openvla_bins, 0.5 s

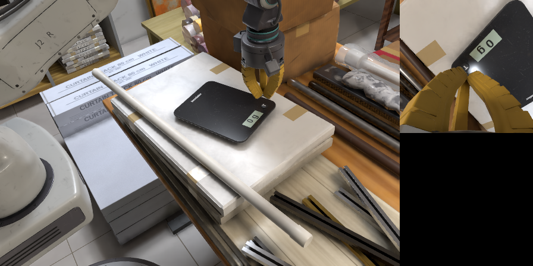R 145 -90 823, 13 72 68, -93 32 -17, 1. Camera 664, -13 -72 -68

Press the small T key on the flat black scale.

130 136 134 128 128 128 3
